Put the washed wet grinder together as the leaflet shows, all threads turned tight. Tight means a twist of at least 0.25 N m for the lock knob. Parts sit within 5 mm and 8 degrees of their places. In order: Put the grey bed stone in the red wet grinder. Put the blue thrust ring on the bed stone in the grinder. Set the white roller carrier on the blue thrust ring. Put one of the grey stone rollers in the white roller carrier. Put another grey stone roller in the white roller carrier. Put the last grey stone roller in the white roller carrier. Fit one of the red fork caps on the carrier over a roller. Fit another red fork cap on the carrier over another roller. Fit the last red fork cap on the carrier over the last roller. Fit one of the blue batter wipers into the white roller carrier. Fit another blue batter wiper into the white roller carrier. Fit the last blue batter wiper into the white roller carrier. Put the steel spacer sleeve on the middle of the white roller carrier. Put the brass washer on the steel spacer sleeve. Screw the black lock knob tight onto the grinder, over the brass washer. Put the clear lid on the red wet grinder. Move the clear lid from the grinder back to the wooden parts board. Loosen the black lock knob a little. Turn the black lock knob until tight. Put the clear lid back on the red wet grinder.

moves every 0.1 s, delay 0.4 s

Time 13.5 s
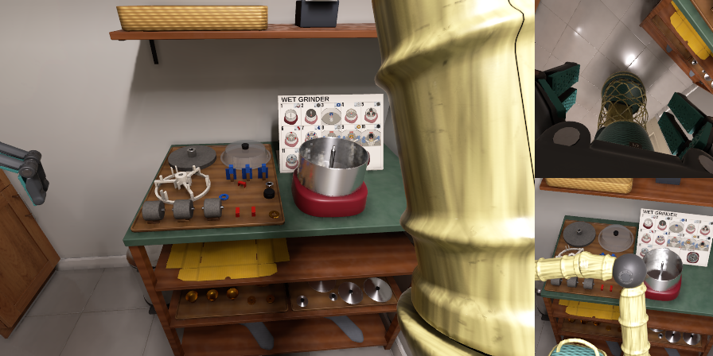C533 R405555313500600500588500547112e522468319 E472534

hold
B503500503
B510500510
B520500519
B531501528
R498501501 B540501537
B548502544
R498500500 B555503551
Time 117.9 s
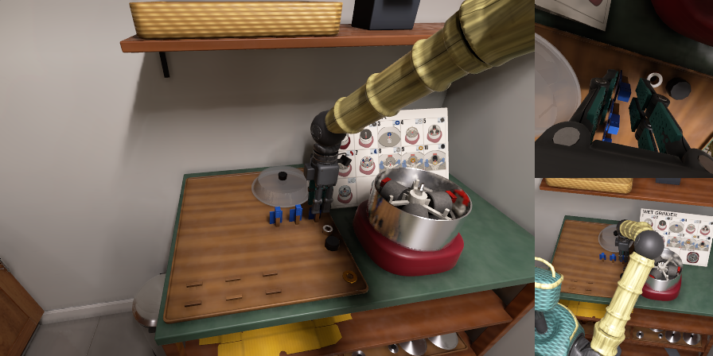C534 R535621394500600500514500401029e580489311 E508534

hold
R500500500
hold
hold
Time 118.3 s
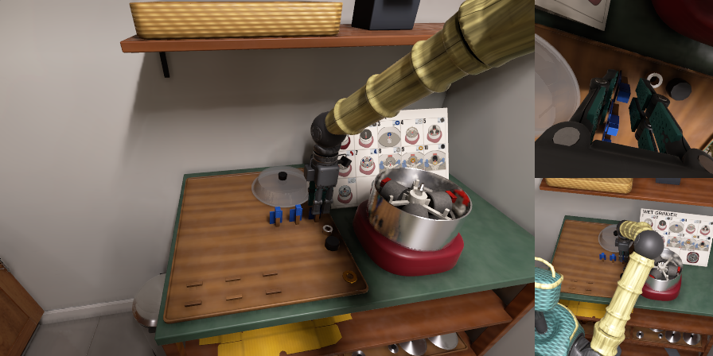C534 R535622394500600500514500401029e580489311 E508534

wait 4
R501501499
hold
hold
R500501500
R500500500
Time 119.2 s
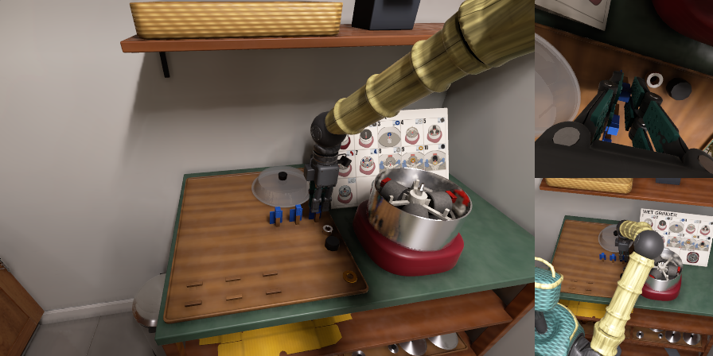C534 R535622394500600500514500401014e580489311 E508534

R500494500
R500488500
R500483499
R500480499e504493491
R500471500e507491488
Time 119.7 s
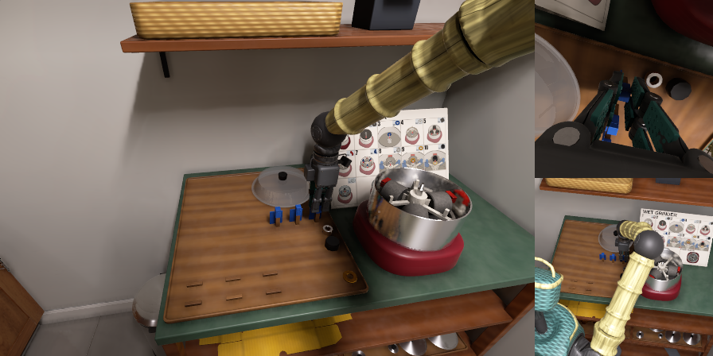C534 R535622394500600500514500401014e580489311 E508534

R501462500e506487483
R503454496500499500500e509484478
R508451491500497500500e514483474
R520453484500491500500e526484469
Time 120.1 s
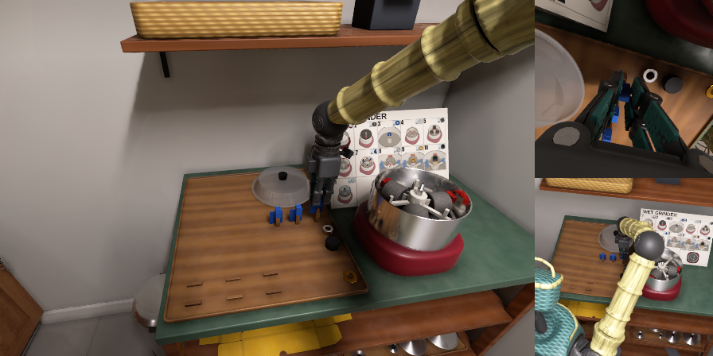C534 R535613393500600500514500401014e582486308 E508534

R532457478499485500500e538488465
R541461476499480500500e546494463
R545465477499477500500e549501464
R549469483499476500500e550507468
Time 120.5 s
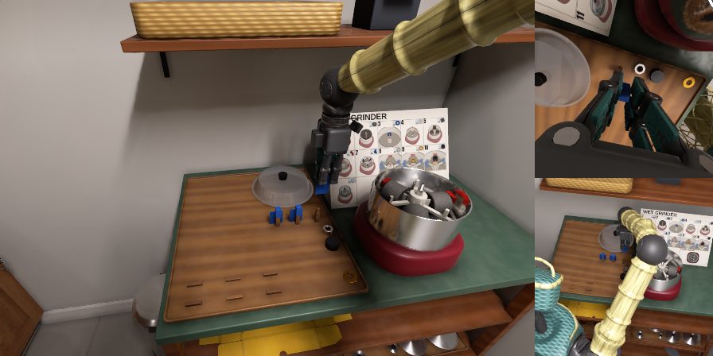C534 R538593391500600501518501402014e586479298 E508534

R553472488499475499500e549512473
R556477496499474499500e545517480
R557483505499474499500e539521488
R556492516499476499500e532524499
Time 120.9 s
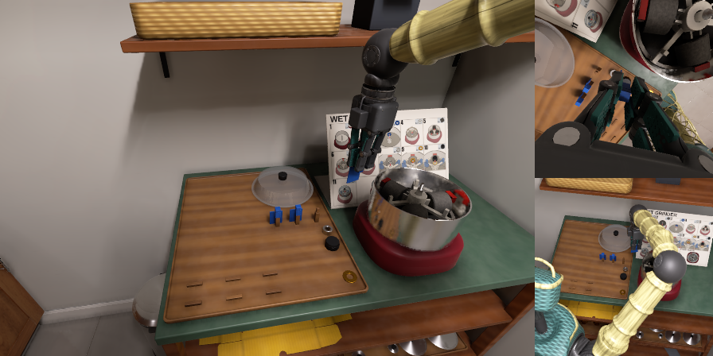C534 R556576381499600501547501412014e605476282 E508534

R552503523499478499500e525525509
R542519527500482499500e518525516
R531531526500486499500e512524520
R518537518500492499500e508519518
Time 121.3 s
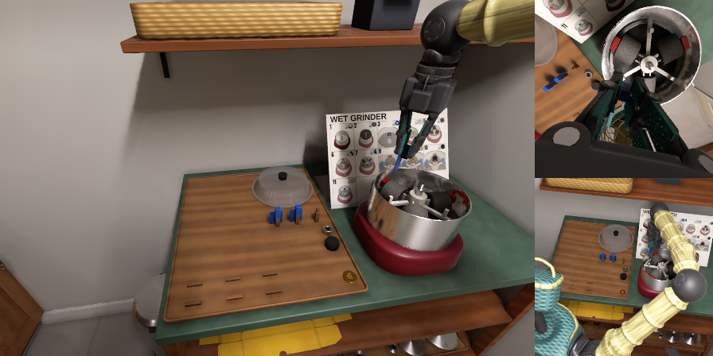C534 R581567380499600500577501436014e625483272 E508534

R508537510e505514514
R503530505
R500521501
R499511500501499500500
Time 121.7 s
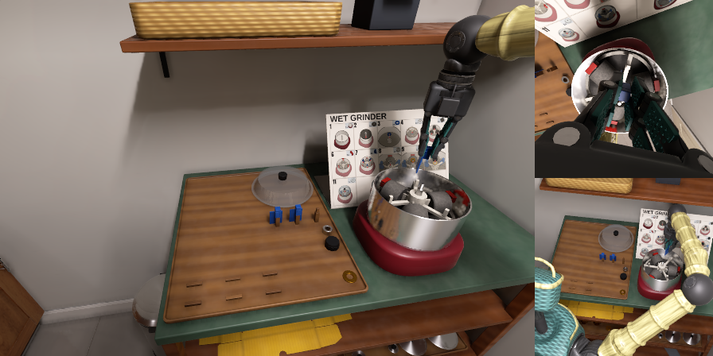C534 R598575391499600499590500457014e634494277 E508534

hold
R499500500500500500500
hold
hold
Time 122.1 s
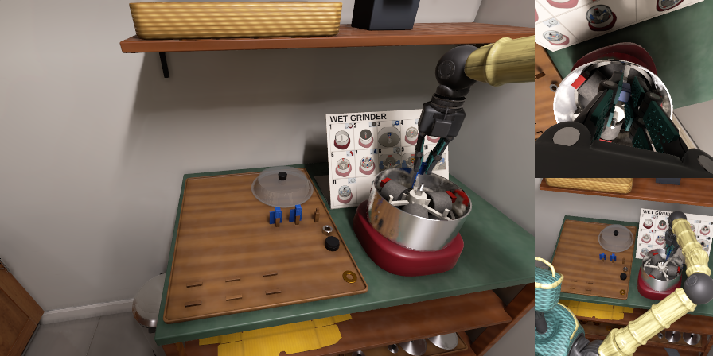C534 R599587392500600500591500458014e635499282 E508534

hold
R500501499
R501503499
R501504500
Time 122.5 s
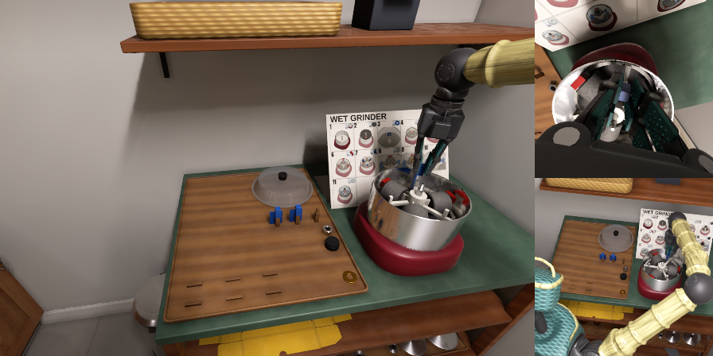C534 R599588393500600500591500458014e636499282 E508534

R500505500
R500505499
R500504499
R500504500
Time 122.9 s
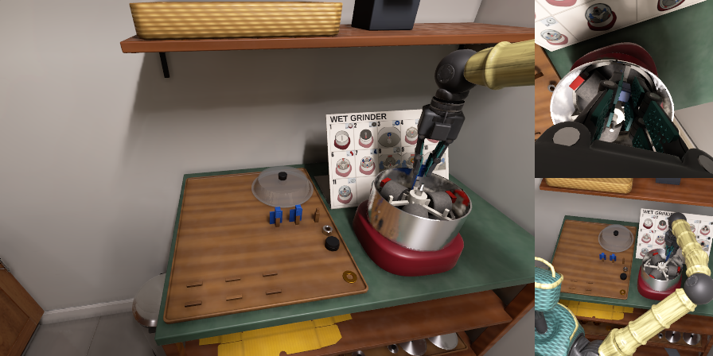C534 R599588392500600500591500458014e636499282 E508534

R499504500
R499505500
R499504500
R499504500
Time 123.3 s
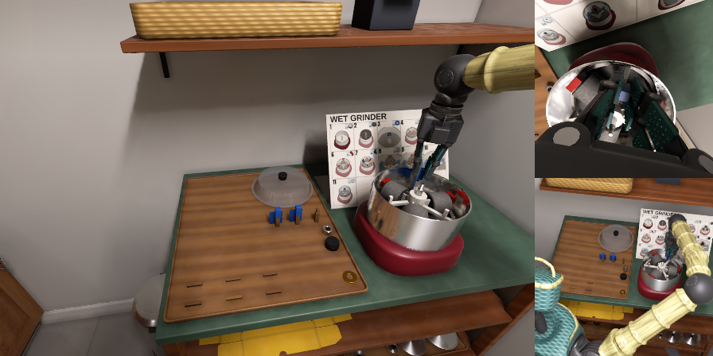C534 R600591392500600500591500458014e636500282 E508534

R500504500
R500505500
R499505499e503504501
R499505500
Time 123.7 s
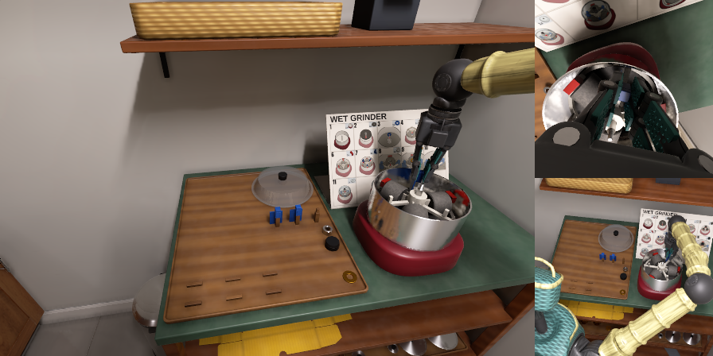C534 R599593392500600500591500458014e636500283 E508534

R500505500
R500505500
R499504499
R499503500
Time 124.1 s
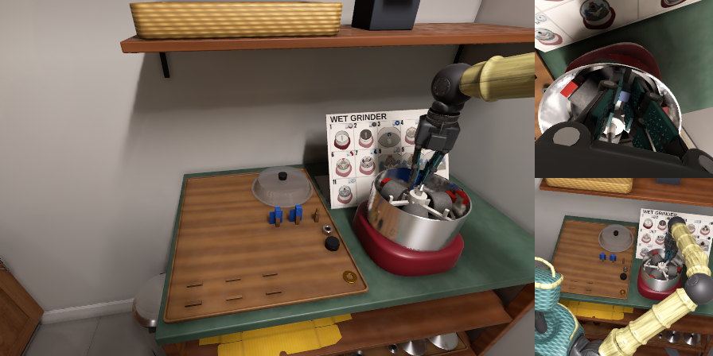C534 R599595392500600500591500458014e637501284 E508534

hold
hold
hold
R500500499500500500513
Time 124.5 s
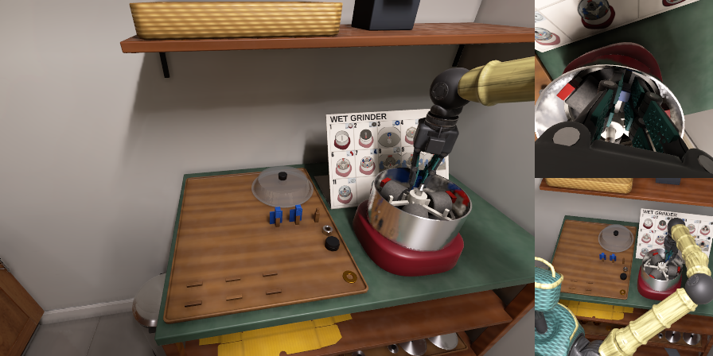C534 R599597392500600500591500458014e637502284 E508534

hold
hold
hold
hold
R499500500
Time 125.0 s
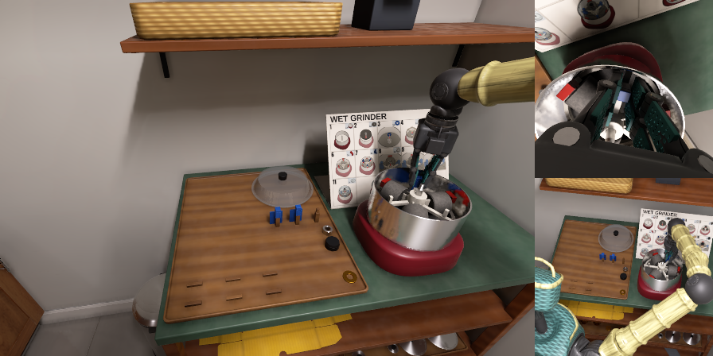C534 R600598392500600500591500458024e637502284 E508534

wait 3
R499489500
R496478500
R485472499500498500500e493491497
R472473499500496500500e489490501
R457482500500493500500e483489508
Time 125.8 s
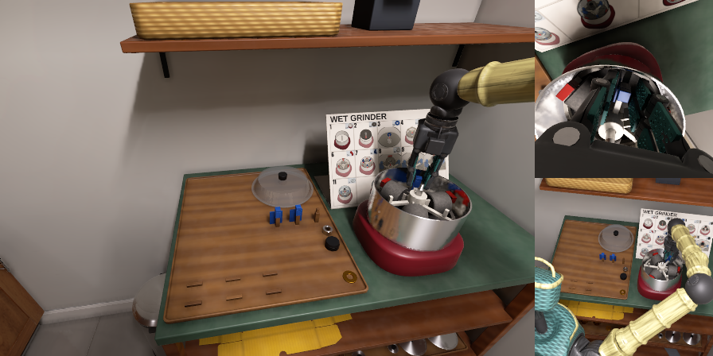C534 R599598392500600500591500458027e637502284 E508534

R445492500500490500500e478490514
R440501499500487500500e476493518
R440506499500486500500e476496521
R440510499500485500500e476499523
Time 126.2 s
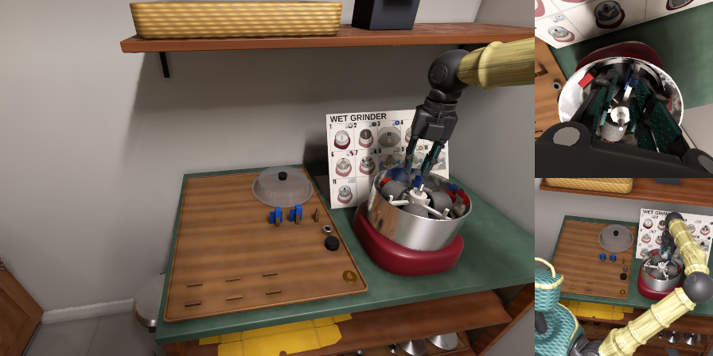C534 R593587392500600500592500461027e634498283 E508534

R440513499500485500500e475501524
R441515499500485501500e474502525
R442517499500486501500e473504525
R444519499500487501500e472506526
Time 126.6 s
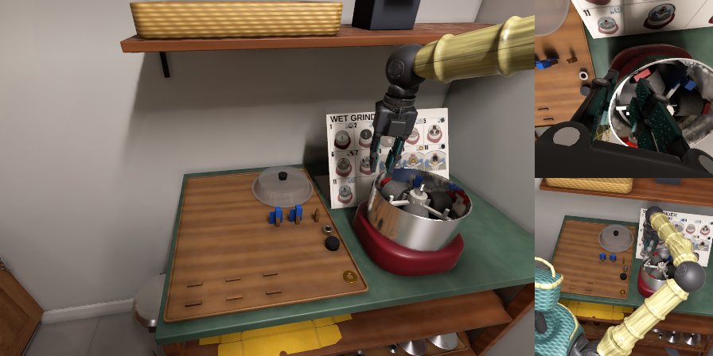C534 R568586392501600500598499478027e623494291 E508534

R447520499500489501500e472507525
R456519500500491501500e475506521
R467520499500494501500e480507517
R480520499501497501500e488508513
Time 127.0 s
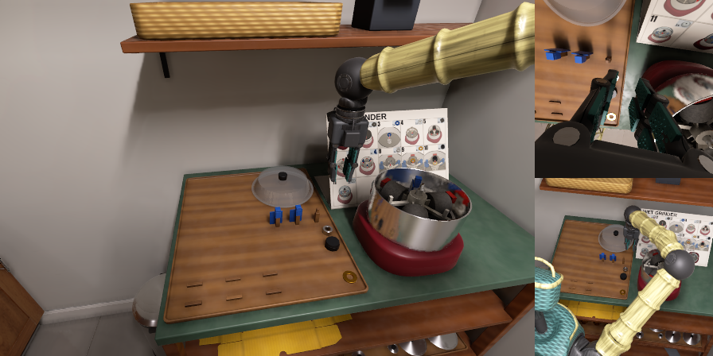C534 R545592392501600500600499498027e611495302 E508534

R491522500e494508510
R498520500e498508508
R499517500500500500500
R500510500
